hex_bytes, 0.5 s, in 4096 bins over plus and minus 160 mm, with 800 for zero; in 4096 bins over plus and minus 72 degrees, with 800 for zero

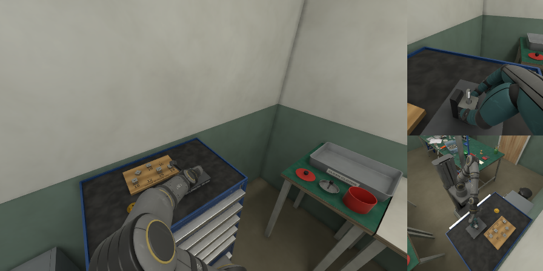R -58 543 540, -39 74 55, 82 1 57, 10, tips 12 23 104, 13 54 105, 5 38 53. Base. Camera 606, 0 53 85, 100 0 0

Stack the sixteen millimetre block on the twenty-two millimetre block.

800800800800800800AE57ED6AE83D7D89488448007F9834800800800
